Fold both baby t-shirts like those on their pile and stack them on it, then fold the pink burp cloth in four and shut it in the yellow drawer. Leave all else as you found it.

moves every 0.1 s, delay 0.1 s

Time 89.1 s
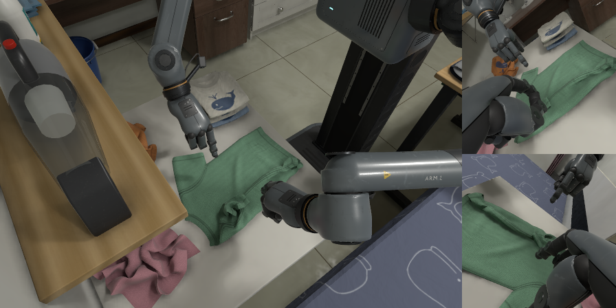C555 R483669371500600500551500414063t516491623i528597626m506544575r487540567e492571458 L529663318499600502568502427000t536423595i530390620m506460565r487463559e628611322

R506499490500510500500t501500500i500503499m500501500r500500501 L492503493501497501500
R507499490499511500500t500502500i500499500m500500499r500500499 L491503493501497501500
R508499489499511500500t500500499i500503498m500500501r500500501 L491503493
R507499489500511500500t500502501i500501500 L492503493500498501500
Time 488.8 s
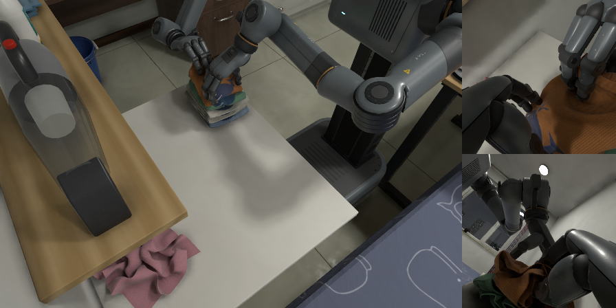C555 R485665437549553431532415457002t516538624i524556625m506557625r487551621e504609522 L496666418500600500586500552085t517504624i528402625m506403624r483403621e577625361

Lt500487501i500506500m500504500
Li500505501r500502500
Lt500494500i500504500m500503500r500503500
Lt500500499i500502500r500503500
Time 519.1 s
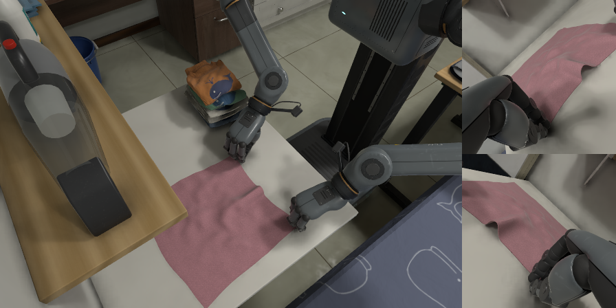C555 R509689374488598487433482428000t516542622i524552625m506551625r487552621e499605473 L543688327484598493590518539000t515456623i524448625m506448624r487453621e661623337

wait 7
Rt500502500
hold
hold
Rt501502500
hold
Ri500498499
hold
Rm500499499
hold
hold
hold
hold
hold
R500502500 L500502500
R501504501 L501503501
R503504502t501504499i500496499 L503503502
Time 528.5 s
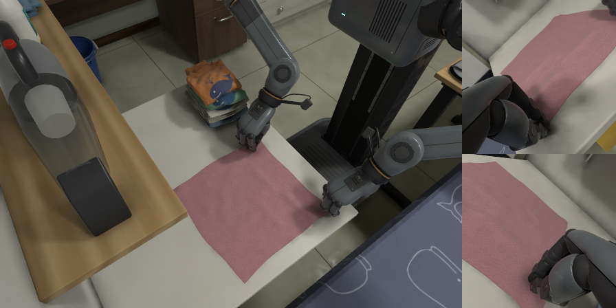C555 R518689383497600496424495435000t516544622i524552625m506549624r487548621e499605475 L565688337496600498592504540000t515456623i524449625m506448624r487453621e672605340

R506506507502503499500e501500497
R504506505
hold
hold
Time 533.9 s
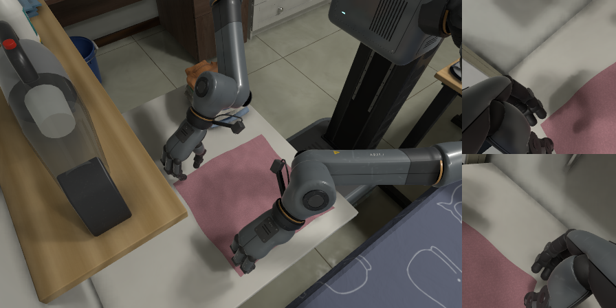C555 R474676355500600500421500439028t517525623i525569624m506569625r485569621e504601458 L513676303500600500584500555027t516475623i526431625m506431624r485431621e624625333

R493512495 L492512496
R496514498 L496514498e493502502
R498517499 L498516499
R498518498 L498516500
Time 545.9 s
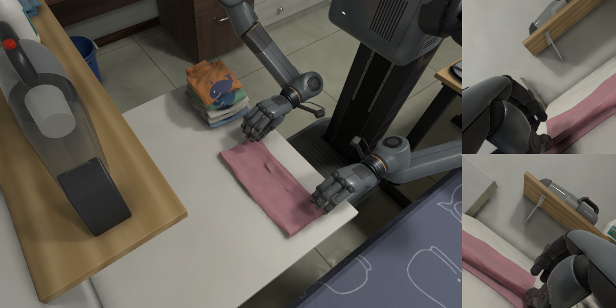C555 R519684388443570456445428457019t517529623i525565625m506565624r486565621e503625472 L557684336440570460558572539019t517471623i525436625m506436624r486435621e687650373

Rt500499500r500501500 Li500499500m500499500
R502500501 L502499501
R503500502i500501500m500501500 L503499502t500501500
R507500505 L507500505
R511500508500500499500e501501499 L511501508e509491503
R514500510501500499500e502503499 L514501510500500499500
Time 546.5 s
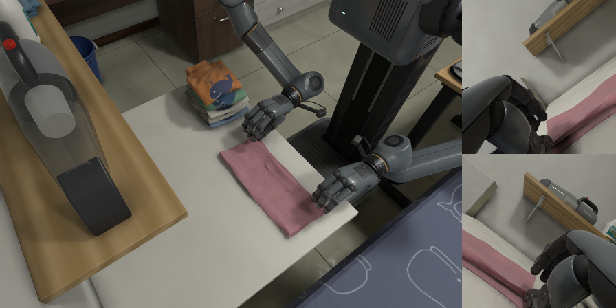C555 R521684389443570456445428457021t517529623i525565625m506565624r486565621e503625472 L559683337440570460558572539021t517472623i525435625m506435624r486435621e688649374

R514500510501500499500t500499500r500501500e502509504 L514501510501500498500i500499500m500499500r500499500
R513501509501500499500e502513508 L512500509
R510500507501500498500i500501500m500501500e502510508 L510499507501500498500t500501500r500499500
R506498504502500498500e500504506 L506498505502500498500
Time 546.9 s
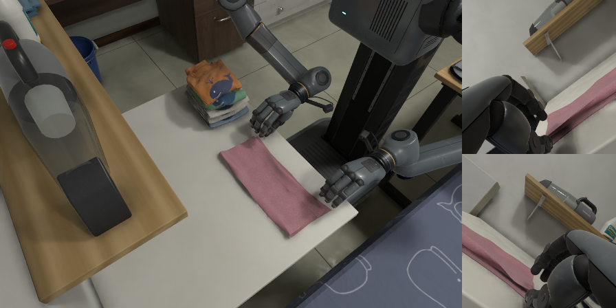C555 R527685393444571457444430457021t517528623i525566625m506566624r486566621e504629473 L565684341441571461559570539021t517472623i525434625m506434624r486434621e693645376

R502495502502500497500t500499500e498498504 L503496502502500497500r500499500
R501491501503500496500 L501491500503500496500
R500487500504500495500r500501500 L500487500503500495500i500499500m500499500
R500485500504500494500 L500485501504500494500
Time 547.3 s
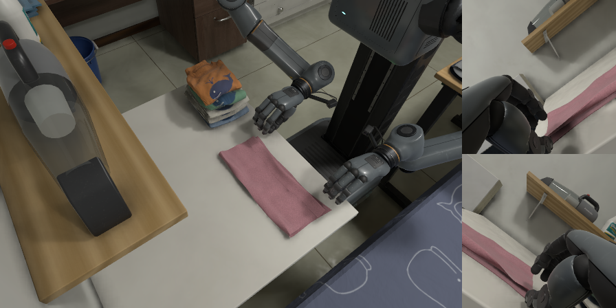C555 R528683394448575460441434454023t517527623i525567625m506567625r486566621e503628475 L567682342445575464562566542022t516473623i525434625m506434624r486433621e695642376

R500484500504500494500 L499485501504500493500
R501490500 L499490500
R500496500501500499500 L500497500
hold
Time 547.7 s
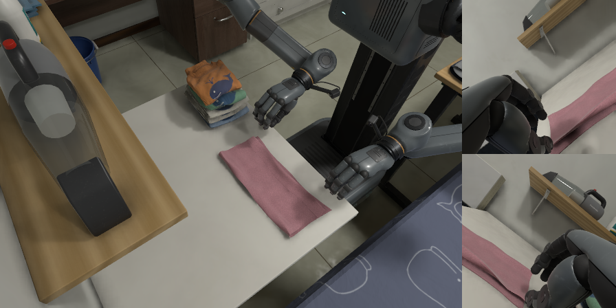C555 R529677394453581464436441451023t517527623i525567625m506567625r486567621e501625478 L567676342451581467567559544023t516473623i525433625m506433625r486433621e694634368

hold
hold
hold
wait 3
R497500498501500499500t500497500i500503500m500503500r500503500 L497500498502500498500t500503500i500498500m500497500r500497500
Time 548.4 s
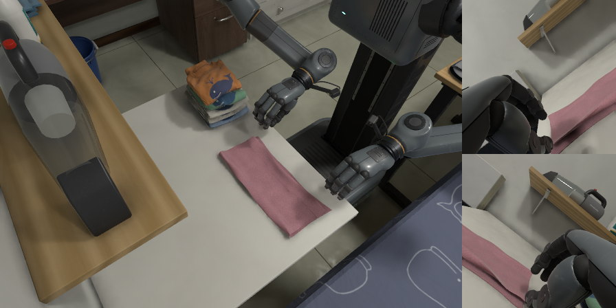C555 R529677394454581464436441451023t517527623i525567625m506567625r486567621e501624478 L567676343451581467567559545023t516473623i525433625m506433625r486433621e695634368

R493499495503500497500e497491502 L494500495503500496500
R490498494504500495500t500494500i501505500m500505500r500505500 L492499493503500495500t500506500i500495500m500495500r500495500
R490498494504500495500t500497500i500502500m500502500r500502500 L491499493503500495500t500503500i500498500m500498500r500498500
R491499494504500495500t500494500i501506500m500506500r500505500 L491499493504500494500t500506500i501494500m500494500r499494500
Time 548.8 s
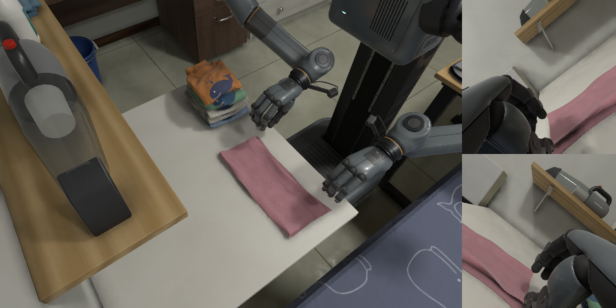C555 R527677393456583466434445449028t517524623i526569625m506569625r485570621e500622479 L565676341454583470569555546028t516475623i526431625m506430625r485430621e692632363

R490498494505500494500t500498500i500502500m500503500r500502500 L491499493504500493500t500502500i500498500m500498500r500498500
R489498494505500493500t500493500i501507500m500507500r499507500 L491499492504500492500t500507500i501493500m500494500r499493500
R490498493505499492500t500498500i500502500m500502500r500502500 L491499492505500492500t501502500i500498500m500498500r500498500
R490499493506500492500t500493500i501507500m500506500r499507500e496487504 L491499492506500492500t501507500i501493500m500494500r499494500
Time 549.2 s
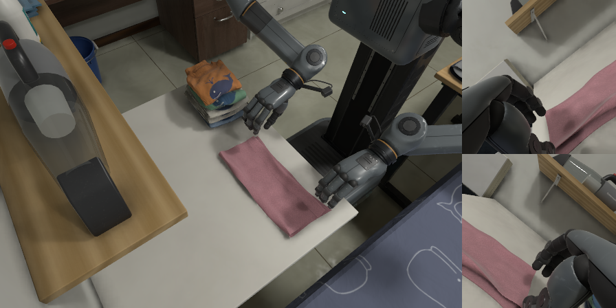C555 R522676390465590473429456445040t516519623i526575625m506575625r485575621e499618481 L561676338463590475575544550040t516481623i526425625m506425625r485425621e685626353

R490499494506500492500t500498500i500502500m500502500r500502500 L491499492506500491500t500502500i500498500m500498500r500499500
R489499493507500492500t500493500i501506500m500506500r499506500 L491499492506500491500t500507500i501494500m500494500r499494500
R489500493507500491500t500498500i500501500m500502500r500501500 L491499492506500490500t500502500i500499500m500498500r500498500
R489502493508500489500t500493500i501506500m500506500r499506500 L490502491507500488500t500507500i501494500m500494500r499493500
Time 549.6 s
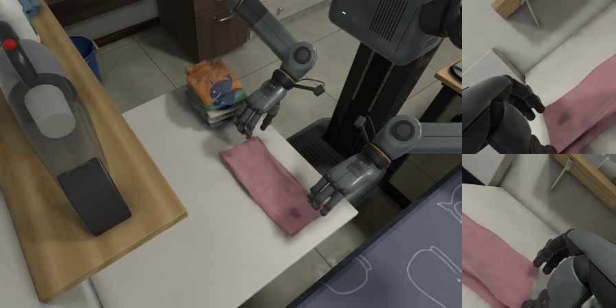C555 R518676388476595482424470442051t516513623i527580625m506581625r484581621e498614483 L557676334475595484579530553050t517487624i527420625m506420625r484420621e677620345

R488505493509500488500t500498500i500502500m500502500r500502500 L490505491508500487500t500502500i500498500m500498500r500498500
R489508493509500488500t500494500i501507500m500506500r499507500e499490497 L490509491508500488500t500507500i501493500m500493500r499494500
R491511494508500489500t500498500i500502500m500502500r500502500 L492512493508500489500t500502500i500498500m500498500r500498500
R495512496505500493500t501493500i501506500m500507500r499506500 L495513497505500492500t500507500i501494500m500493500r499493500
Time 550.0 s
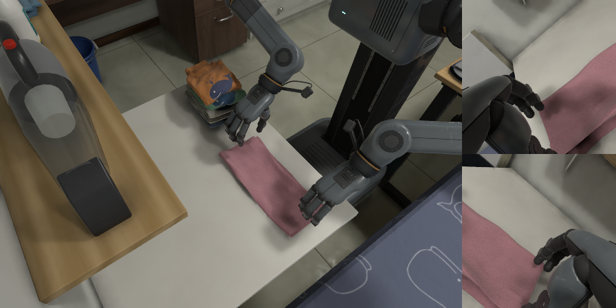C555 R514679385493600495421492439061t516508623i527585625m506585625r484586621e498610482 L554679331493600495583509555061t517492624i527415625m506414625r484414621e668618339

R498513498502500497500t501494500i501505500m500506500r500505500 L498513499502500496500t500506500i501495500
R500513500 L500512500m500495500
R500513501500500500500t500498500i500502500r500502500 L500513501i500498500
R500514501 L500513500
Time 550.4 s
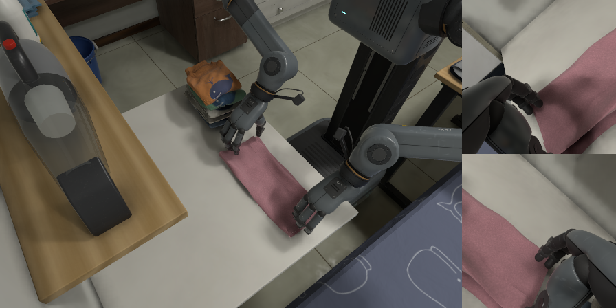C555 R512684384500600500421500439074t517502624i528591625m506592625r483592621e498612481 L552684330501600500583500555073t517498624i528409625m506408625r483408621e663622338

R500513500 L500512500
R500508500 L500507500
L501505501
hold
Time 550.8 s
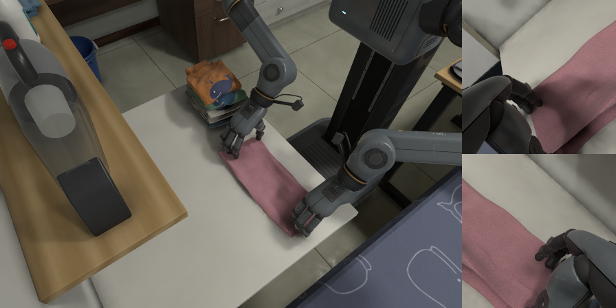C555 R513689384500600499421499439076t517501623i528593625m506593624r483593621e499614480 L552688330500600499583501555076t517500624i528407625m506407624r483408621e663625338

hold
R499503499t500498500i500502500m500502501r500502500 L500504499t500502500i500498500m500497501r500497500
Ri500503500m500503501r500503500 L499504499t500503500i500496500m500496501
R498503499t500496500i500504500m500506501r500504500 L498504498t500503500i500495500m500494501r500496500
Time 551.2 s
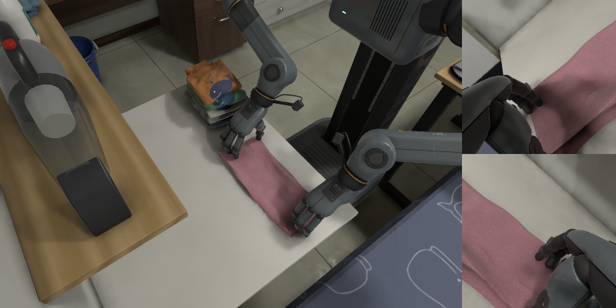C555 R512689384499600499421499439077t517499623i528594625m506593624r483594621e499615480 L552688330499600499583501555078t517501624i528406625m506407624r483406621e663625338

R497503498t500498500i500502500m500506500r500502500 L498505498i500497500m500493501
R497504498t500497500i500503500m500508500r500503500 L498505498t500503500i500498500m500491500r500497500
R497504498m500507500 L498505498m500491500r500497500
Rt500496500i500504500m500509500r500504500 Lt500504500i500497500m500491500r500496500
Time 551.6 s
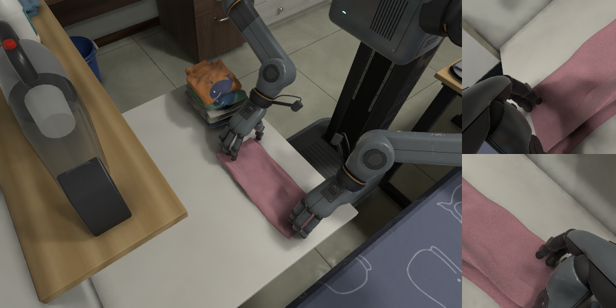C555 R512689383499600499421499439086t517496623i528598625m506598624r483598621e499615480 L551688329499600499583502555086t516505624i528402625m506402624r483402621e662625338

R498503499i500502500 L499505498m500492500
R497503498t500496500i500503500m500507500r500504500 L498505498t501503500i500497500m500492500r500497500
R497503498i500502500m500505500r500503500 L498505498t501502499i500497499r500497500
R497503498t500497499i500503499m500505500r500504500 L498504498t500503499i500497499m500494500r500496499
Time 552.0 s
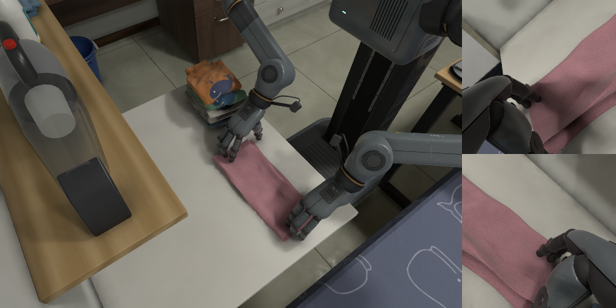C555 R511689383499600499421499439096t517492623i529601625m506606624r483601621e499615480 L551688329499600498583502555096t516508623i529398625m506394624r483399622e662626338

L499504498i500498499m500497500
Rm500501500 Lt500501500i500496499r500499500
R499503500 L500504499m500500501
Ri500504499m500499500 Lm500501501
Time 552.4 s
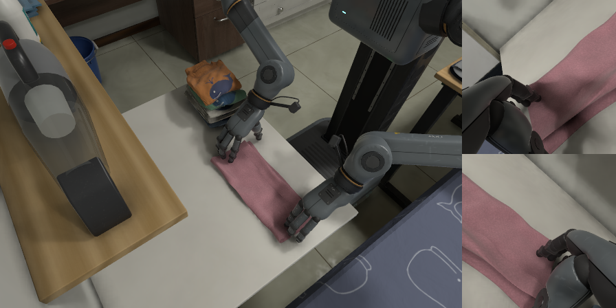C555 R510689382499600499421499439096t516489622i529601625m506610624r482605621e499615480 L550688328499600499583502555096t517511623i529395624m506390624r482395621e661626338

R499503500m500498500 Li500501500m500502501
Rm500497501 Lm500503501
Rm500497501 Lm500504501
Rm500496501 Lm500505500
R499500500t500502501i500498501m500493501r500498500 L500501500i500503501m500503500r500503500
